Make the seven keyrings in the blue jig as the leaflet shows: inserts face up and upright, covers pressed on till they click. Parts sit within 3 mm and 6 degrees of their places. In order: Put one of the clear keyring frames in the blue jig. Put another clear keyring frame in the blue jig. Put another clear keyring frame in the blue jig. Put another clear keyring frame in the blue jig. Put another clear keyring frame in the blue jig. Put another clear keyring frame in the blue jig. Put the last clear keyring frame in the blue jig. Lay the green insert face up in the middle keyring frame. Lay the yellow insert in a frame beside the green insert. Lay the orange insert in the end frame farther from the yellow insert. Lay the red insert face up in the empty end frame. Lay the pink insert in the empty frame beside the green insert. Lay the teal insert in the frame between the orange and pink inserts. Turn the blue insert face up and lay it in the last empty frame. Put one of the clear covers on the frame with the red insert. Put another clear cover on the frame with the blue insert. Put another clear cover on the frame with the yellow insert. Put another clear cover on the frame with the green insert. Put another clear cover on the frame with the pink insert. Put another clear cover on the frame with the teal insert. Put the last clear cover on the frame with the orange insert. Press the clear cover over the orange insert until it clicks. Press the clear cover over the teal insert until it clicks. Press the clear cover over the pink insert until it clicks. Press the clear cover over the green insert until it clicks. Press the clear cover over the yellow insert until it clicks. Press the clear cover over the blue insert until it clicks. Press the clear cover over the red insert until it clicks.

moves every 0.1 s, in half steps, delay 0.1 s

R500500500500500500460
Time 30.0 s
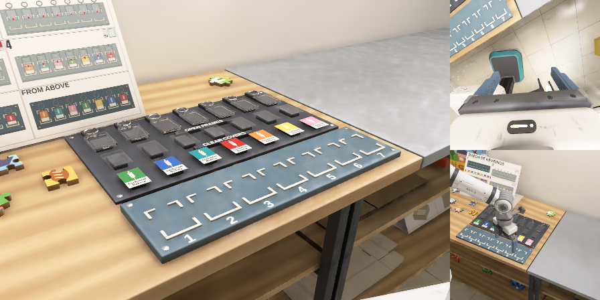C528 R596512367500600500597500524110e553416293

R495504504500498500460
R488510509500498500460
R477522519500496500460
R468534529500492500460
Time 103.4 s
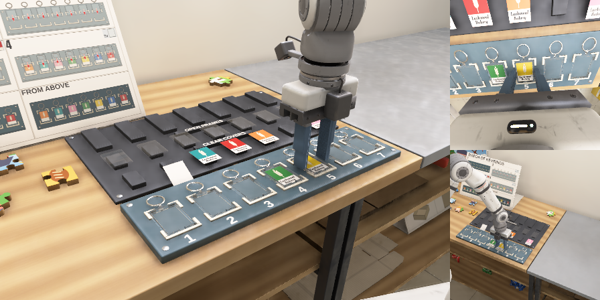C528 R536579386501600500582499558044e538439340

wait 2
R500490500
R497480503
R486476520
R470480541
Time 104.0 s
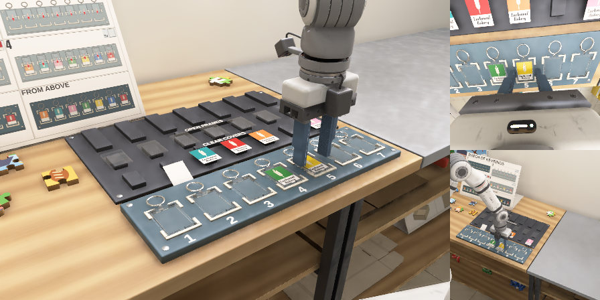C528 R536577386501600500582499558044e538438339

R454490561
R446496573499500503500
R448504572
R456508561
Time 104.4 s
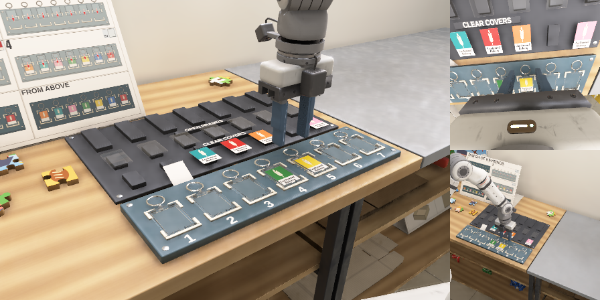C528 R527574398501600500582499558044e534441343

R469512543
R479512529
R489510517
R495508508
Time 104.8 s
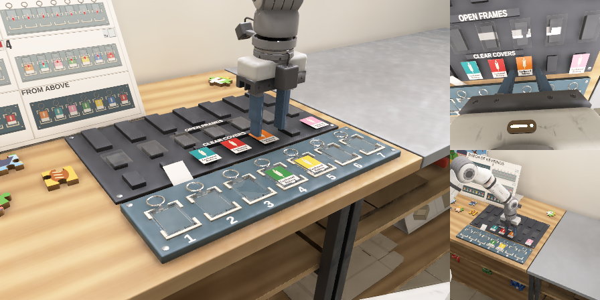C528 R520577409501600500582500558044e530447348

hold
hold
hold
R500502500
R500508500
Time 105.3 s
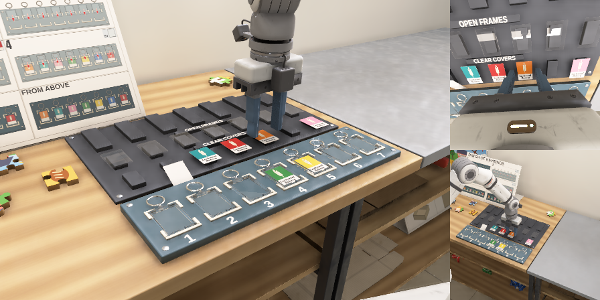C528 R519578410500600500582500558044e530448349

R500510500
R500510500
R500508500
R500506500
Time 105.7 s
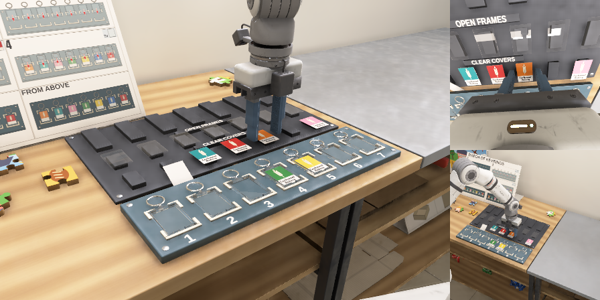C528 R519580410500600500582500558044e529449350

hold
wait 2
R499500498500500500489
hold
hold
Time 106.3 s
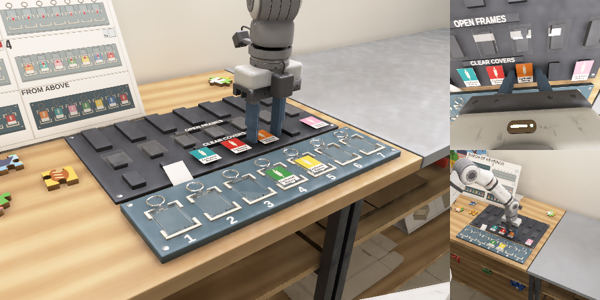C528 R519580410500600500582500558044e529450351

hold
hold
hold
R500490500
R499480498
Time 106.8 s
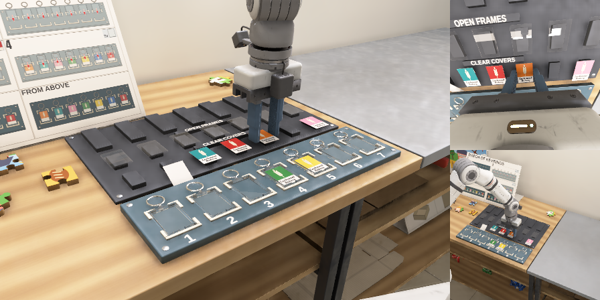C528 R519580410500600500582500558034e529450351

R493468488
R486464473
R472472446
R459486423
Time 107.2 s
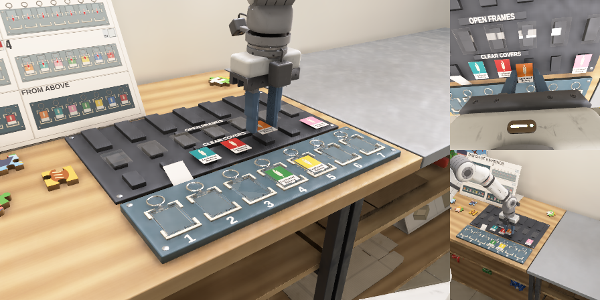C528 R517574406500600500582500558034e529446346

R451496412
R450500410
R450500410
R450498410500500500500
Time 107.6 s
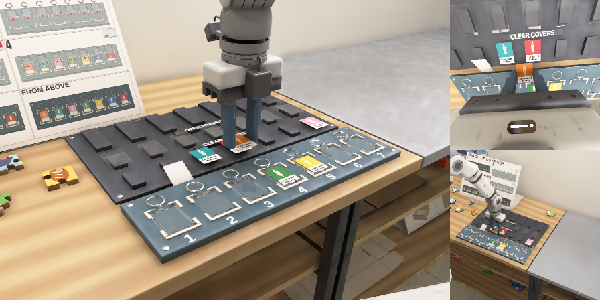C528 R506573388501600500582499558034e523438337

R452498409
R452500411499500498500
R451500412
R451502412500500500500
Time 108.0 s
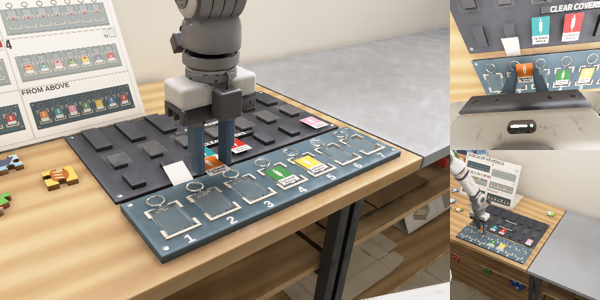C528 R495573369502600501582498558034e517434328

R458506422
R466512436
R475518456
R483520472
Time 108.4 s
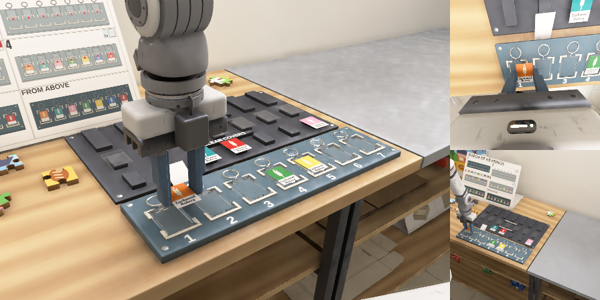C528 R487575353502600501582498558034e510432320

R492516484
R497510492
hold
hold
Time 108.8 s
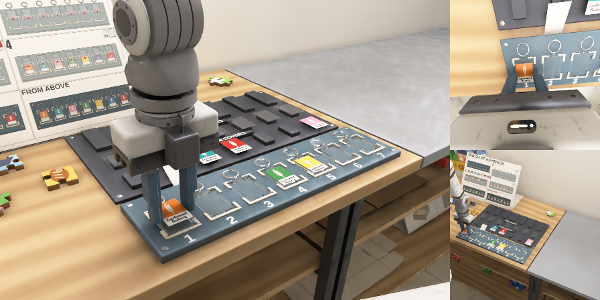C528 R485578350502600501582498558034e507433321

hold
R498502501
R498506501
R500506500
R500504500
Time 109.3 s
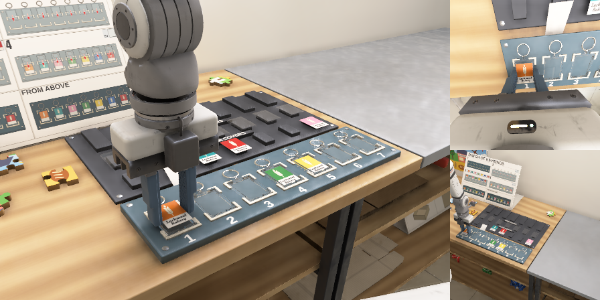C528 R485579350502600501582498558034e506434321

hold
hold
hold
R500500500500500500510
hold
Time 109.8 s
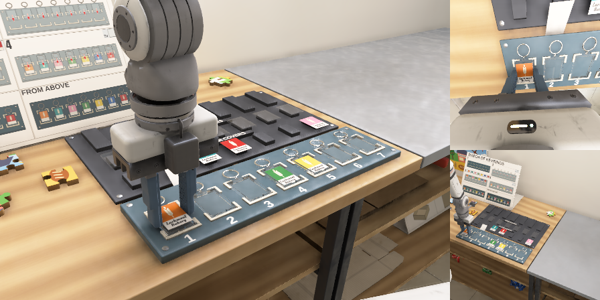C528 R485579350501600501582498558034e506434322

hold
hold
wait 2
R500490500
R503480501
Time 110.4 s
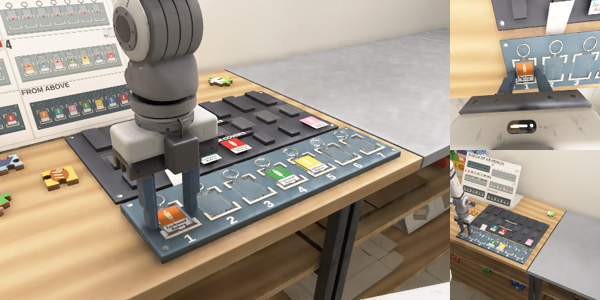C528 R485579350501600501582498558044e506434322

R508472516
R516474537
R525482561
R533492577
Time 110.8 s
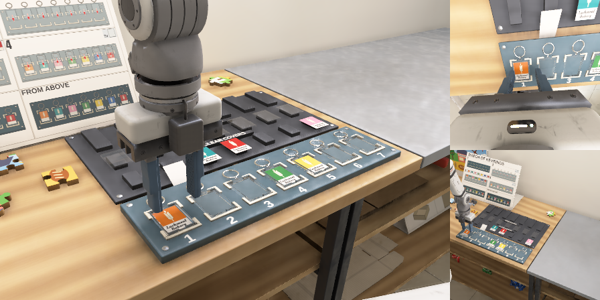C528 R487574356501600501582498558044e511432321

R535498585
R534500588500500500500
R534500588
R536500587500500500500
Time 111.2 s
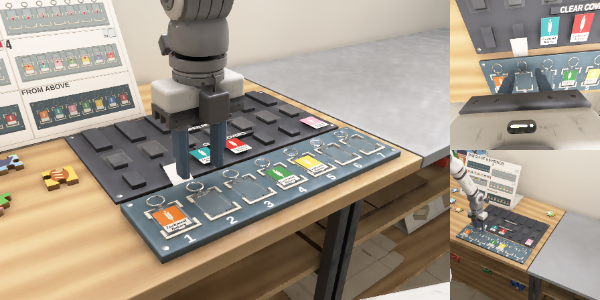C528 R494573371501600500582499558044e515434328

R536500587
R535502585501500502500
R530506576
R525512563500500500500
